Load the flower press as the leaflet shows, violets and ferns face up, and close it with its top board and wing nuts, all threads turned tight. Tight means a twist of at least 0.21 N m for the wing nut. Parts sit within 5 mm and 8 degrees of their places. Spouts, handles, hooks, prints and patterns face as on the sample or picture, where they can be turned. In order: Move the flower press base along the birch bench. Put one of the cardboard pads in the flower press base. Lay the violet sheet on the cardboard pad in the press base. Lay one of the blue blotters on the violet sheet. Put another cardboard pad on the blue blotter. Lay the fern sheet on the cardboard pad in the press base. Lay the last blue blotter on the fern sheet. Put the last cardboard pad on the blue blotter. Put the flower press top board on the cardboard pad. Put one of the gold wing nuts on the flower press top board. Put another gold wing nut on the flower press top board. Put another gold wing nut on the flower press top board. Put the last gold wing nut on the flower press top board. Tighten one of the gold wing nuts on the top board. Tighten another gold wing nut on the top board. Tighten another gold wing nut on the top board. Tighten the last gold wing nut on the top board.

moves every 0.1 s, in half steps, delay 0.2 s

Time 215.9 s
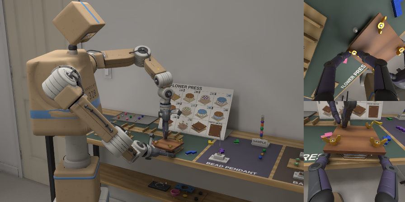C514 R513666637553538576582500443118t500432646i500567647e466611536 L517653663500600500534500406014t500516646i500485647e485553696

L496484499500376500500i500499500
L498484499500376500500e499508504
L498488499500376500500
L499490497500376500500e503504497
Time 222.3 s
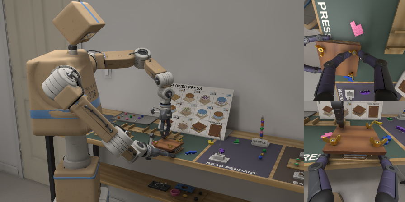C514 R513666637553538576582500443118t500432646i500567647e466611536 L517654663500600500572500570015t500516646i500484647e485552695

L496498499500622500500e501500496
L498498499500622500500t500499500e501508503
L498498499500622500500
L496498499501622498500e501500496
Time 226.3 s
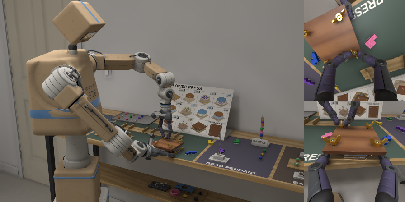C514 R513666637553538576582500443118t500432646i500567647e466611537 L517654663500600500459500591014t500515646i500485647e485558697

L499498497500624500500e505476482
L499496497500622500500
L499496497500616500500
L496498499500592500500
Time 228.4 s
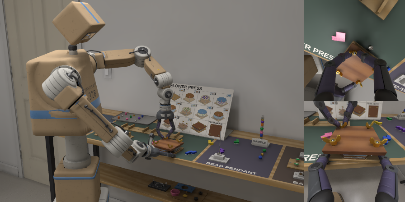C514 R513666637553538575582500442118t500432646i500567647e466611536 L517654663500600500600500497012t500515646i500486646e486551694

L495498502t500489496
hold
R500500496
R500500496
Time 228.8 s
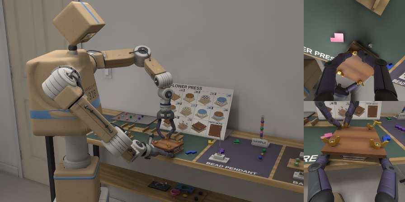C514 R512666638554538575581501441118t500432646i500566647e466611537 L518654663500600499600500498012t500516646i500487646e486551694

L497496501502498501500i500510496
R500500496499498497500 L497496501502482501500t500493498i500507498
R500500496500496496500 L497492501500464500500t500498499i500501499
R500500496 L496476499500450500500t500502500i500497501
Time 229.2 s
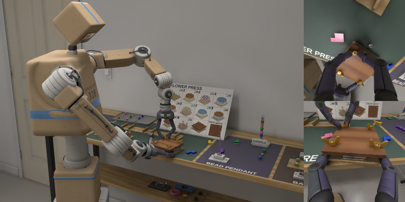C514 R512666638554538576581501442118t500432646i500566647e466611537 L517654663500600500600500502012t500515646i500487646e486551694

L498458495500448500500t500503500i500496500
L502446479500464500500
L503446458500482500500i500498500
L507462432502490501500
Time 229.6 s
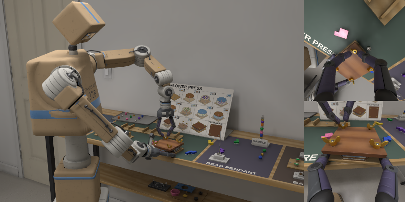C514 R513666637553537576582500443118t500432646i500567647e466611536 L518647662500600499594500534017t500517646i500483646e485549695

L512480413502490501500
Rt500522504i500465503 L515492401502488501500
L511496404500488500500
L509498420500490500500
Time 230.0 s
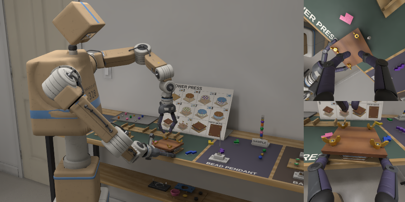C514 R513666637553537576582500443118t500432646i500567647e466611536 L520642648500600500591500540018t500518646i500483646e488548681

L506500446500494500500
L502512473
L500524489
L499526497
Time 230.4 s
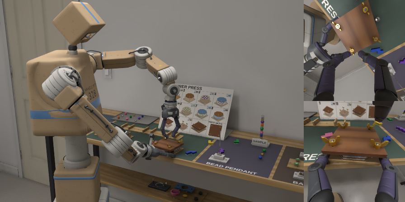C514 R513666637553537576582500443118t500432646i500567647e466611536 L522642633499600501589500546018t500518646i500483646e488551668

L498520499
L496512500
hold
hold
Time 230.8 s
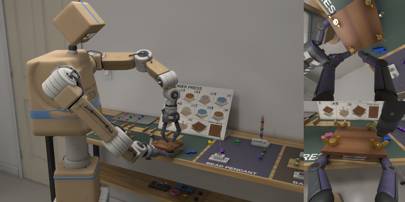C514 R513666637553537576582500443118t500432646i500567647e466611536 L523648632499600501589500546018t500518646i500483646e489554667

hold
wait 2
L497498503
hold
hold
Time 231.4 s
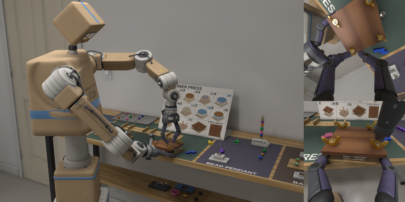C514 R513666637553537576582500443118t500432646i500567647e466611536 L522648633500600500589500546018t500518646i500483646e489554667

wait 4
L494506493500502500500t500498499i500503499
L489516489500506500500t500493498i500509497
L490520492t500498499i500503499
L494516498500510500500t500494498i500508497
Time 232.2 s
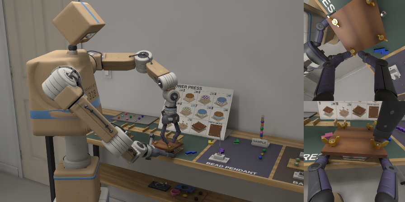C514 R513666637553537576582500443118t500432646i500567647e466611536 L522651631499600500590500544009t500514645i500488645e489555666

L496508499500550500500t500503501i500497502
L496500499498594499500i500496502e498478489
L497496501499614497500
L497496503501618498500t500501501e498492495
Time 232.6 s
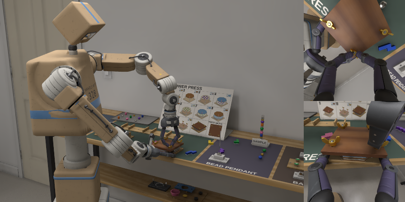C514 R513666637553537576582500443118t500432646i500567647e466611536 L521653631499600500599500510011t500515645i500487646e488555665

L497496501500620500500e499506497
L497498501500622500500e500508500
L497498501500622500500
L497498501500622500500e501500496
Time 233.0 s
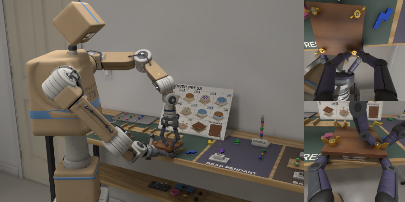C514 R513666637553537576582500443118t500432646i500567647e466611536 L521653631500600500573500431015t500516646i500485646e488553665

L497498501500620500500e501504498
L497498501498604499500e500508504
L497494501500524500500i500500501
L497492501500436500500t500499500
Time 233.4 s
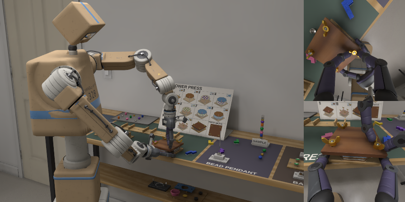C514 R513666637553537576582500443118t500432646i500567647e466611536 L521653631500600500494500400015t500516646i500484646e488553665

L496490499500388500500
L498486499500378500500
L497484501500376500500i500500499
L497484501500378500500
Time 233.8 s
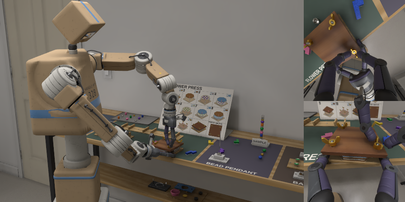C514 R513666637553537576582500443118t500432646i500567647e466611537 L521651631500600500557500418014t500515646i500484647e489556667

L496486500502376501500e500502494
L496490500502378501500e499494491
L496492499500378500500e502496494
L497496501500378500500e502500494
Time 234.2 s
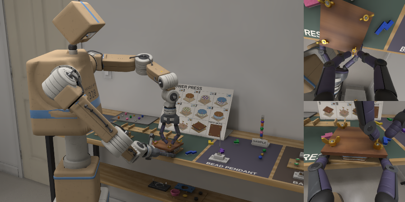C514 R513666637553537576582500443118t500432646i500567647e466611536 L521649631500600501600500493014t500515646i500485646e489557667

L497498501500378500500
L496498500500376500500e501504496
L496498500500376500500e502498494
L498500499500378500500e498504495
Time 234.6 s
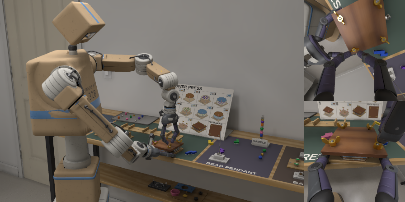C514 R513666637553537576582500443118t500432646i500567647e466611536 L521649631500600500568500573014t500515646i500484646e489558668

L497506501500378500500e500506494
L497512501500376500500
L497514501500376500500e500518494
L496516500500396500500e497524497
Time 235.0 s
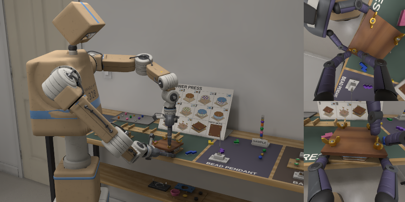C514 R513666637553537576582500443118t500432646i500567647e466611536 L522650631500600500486500599014t500515646i500484646e489559667

L496508499500476500500
L497502501500564500500
L498496499500612500500
L496496500500620500500
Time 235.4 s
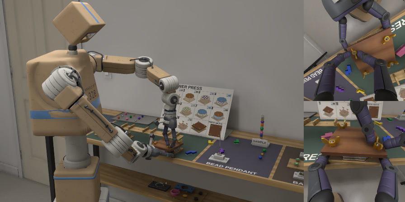C514 R513666637553537576582500443118t500432646i500567647e466611536 L521653631499600500477500597014t500515646i500484646e489561667

L496496500500622500500
L497498501500622500500
L497498501500624500500i500501500e499474485
L497496501498624499500
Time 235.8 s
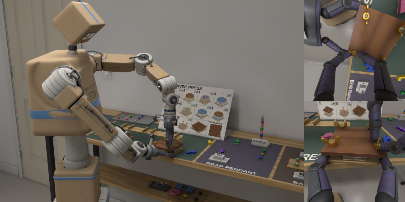C514 R513666637553537576582500443118t500432646i500567647e466611536 L521653631499600501552500586015t500516646i500484646e489556665

L497496501500620500500t500500499e500494494
L497498501500622500500
L496498500500624500500i500502500e501506498
L497496501500622500500e499506497
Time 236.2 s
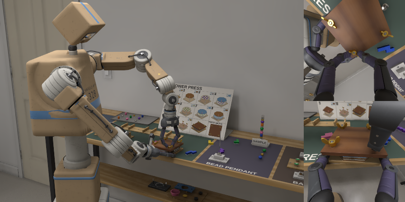C514 R513666637553537576582500443118t500432646i500567647e467611536 L521653631500600501599500513015t500516646i500484647e488553664

L497498501500622500500e503506499
L498498499498622499500e501500498
L497498501498624499500t500499500e499504502
L497498501501622498500e501502498
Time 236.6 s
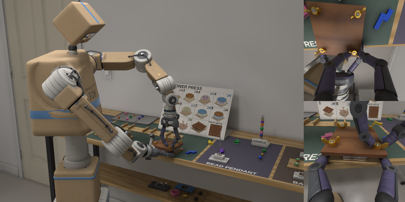C514 R513666637553537576582500443118t500432646i500567647e466611536 L521653631500600500573500432015t500516646i500485647e488553664

L497498501501622498500e501502498
L498496499500608500500t500499500e503502497
L498494499500526500500
L497492501500436500500i500501499
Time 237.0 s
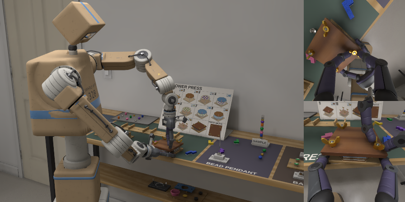C514 R513666637553537576582500443118t500432646i500567647e466611536 L521653631500600500498500400015t500517646i500485647e488553665

L497488501500388500500
L496486500500378500500
L496484500500376500500i500499500
L497486501500376500500
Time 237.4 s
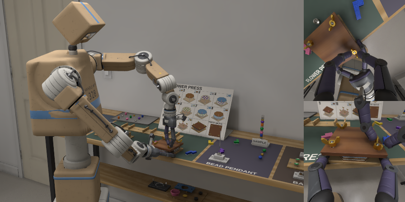C514 R513666637553537576582500443118t500432646i500567647e466611536 L521651631500600500557500418013t500516646i500486646e489556667

L497488501500378500500e501504498
L496490499500378500500e498492495
L496492499500378500500e500496494
L496496499500378500500e500506494
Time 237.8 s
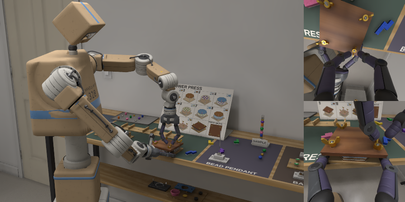C514 R513666637553537576582500443118t500432646i500567647e466611536 L522649631500600500600500504014t500516646i500485646e489557668

L496498500500378500500e500506496
L497498501500376500500e502504494
L497498501500378500500e500502496
L496500500499376502500e502502494
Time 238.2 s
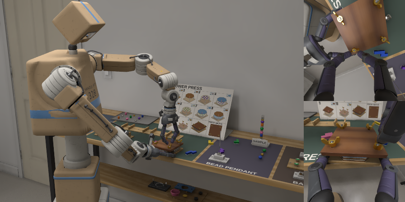C514 R513666637553537576582500443118t500432646i500567647e466611537 L521649631500600500561500580014t500516646i500485646e489557668

L498504499500376500500e498506493
L497512501500376500500
L496516500500378500500e500516494
L496516500500384500500e498512493
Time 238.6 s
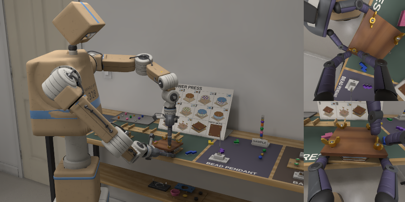C514 R513666637553537576582500443118t500432646i500567647e466611536 L522650631500600500487500599014t500516646i500485646e489559668

L498506499500428500500e498514495
hold
L497498501500496500500
hold
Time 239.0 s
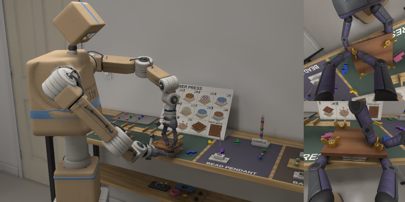C514 R513666637553537576582500443118t500432646i500567647e466611536 L521653631499600500437500578014t500516646i500485646e489562667

L496498500500508500500
L496498500500548500500
L497496501500592500500
L496496500500616500500
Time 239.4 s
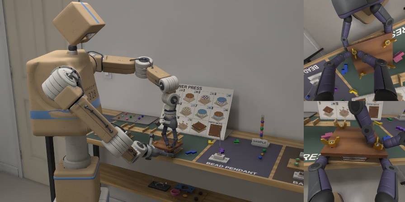C514 R513666637553537576582500443118t500432646i500567647e466611536 L521653631499600500448500585014t500516646i500485646e489561667

L498496499498620499500e500474489
L498498499498618499500
L497498501500620500500
L496498500501622498500
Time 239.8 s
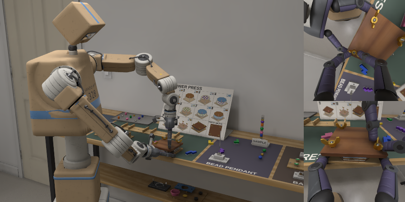C514 R513666637553537576582500443118t500432646i500567647e466611536 L522653631499600500529500596015t500516646i500484646e489556666

L497496501500618500500e499494491
L497498501500620500500
L496498500500618500500e501502496
L496496500500620500500i500501500e501506498
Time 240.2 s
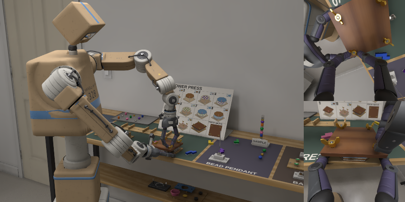C514 R513666637553537576582500443118t500432646i500567647e466611536 L522653631499600500592500539015t500516646i500484646e488553664

L497498501500620500500
L497498501498620499500i500501501e502500501
L497496501498618499500e502506505
L497498501500618500500e503508499
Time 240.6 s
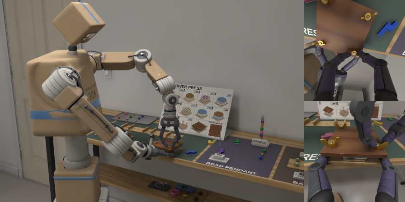C514 R513666637553537576582500443118t500432646i500567647e467611536 L521653631500600500584500446015t500516646i500484647e488553664

L497498501501618498500i500501500e501504498
L497498501501618498500e501502498
L497498501500604500500i500501499
L497496501500524500500i500501499
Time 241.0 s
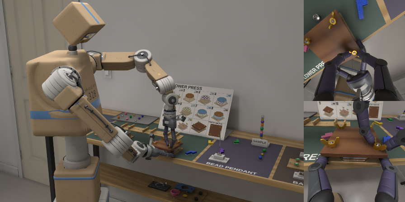C514 R513666637553537576582500443118t500432646i500567647e467611536 L521653631500600500525500403015t500516646i500485647e488553665

L498492499500434500500
L498488499498388499500
L497486501500378500500
L496484500500380500500i500499500
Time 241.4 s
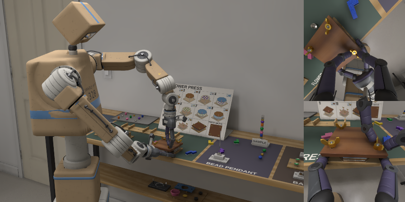C514 R513666637553537576582500443118t500432646i500567647e466611536 L522652631500600500547500412014t500516646i500486646e489555666

L496484500500378500500
L497486501500376500500e499510502
L496492500502378501500e497504492
L496494499502378501500e498498489
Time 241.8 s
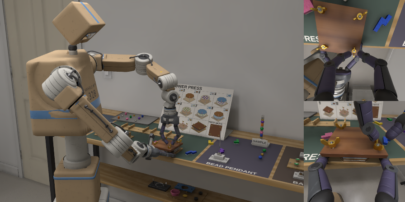C514 R513666637553537576582500443118t500432646i500567647e466611536 L522649631500600500600500491014t500516646i500485646e489558668

L496496499500376500500e500502494
L497496501500376500500e500500496
L497496503500376500500e499500497
L497498501500376500500e500502496
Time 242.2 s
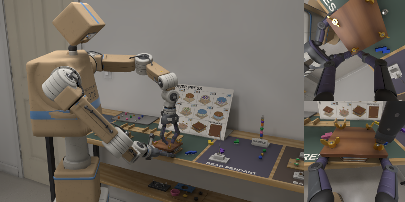C514 R513666637553537576582500443118t500432646i500567647e467611536 L521649631500600500578500563014t500516646i500485646e489558667

L496500500500378500500e499508497
L496506499500378500500e498510495
L498514499500376500500e498512493
Re501500503 L498516499500378500500e500518496
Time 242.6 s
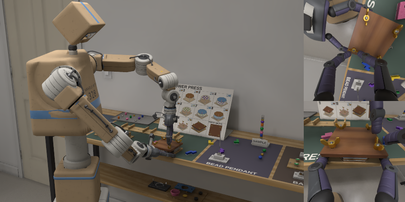C514 R513666637553537576582500443118t500432646i500567647e466611536 L521650631500600500488500599014t500516646i500485646e489558667

L497514501500392500500e496530499
L497506503500478500500e500516496
L496502500500566500500
L496496499498612499500
